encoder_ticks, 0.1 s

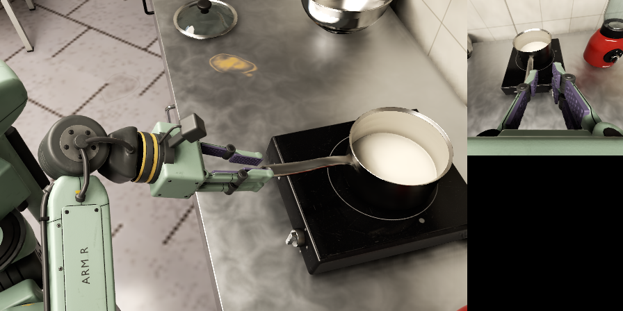R joints 26 100 -33 135 82 -96 -112, 524 271 1159, 61 63 -48, 68 -73 -10, 24. Torso joints 573. Camera 705 -58 1684, -33 51 -79, 85 52 -2
2349,3191,1678,3582,2984,952,779,24,573

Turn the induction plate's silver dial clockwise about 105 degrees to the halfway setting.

2361,3190,1682,3590,2982,952,715,24,573
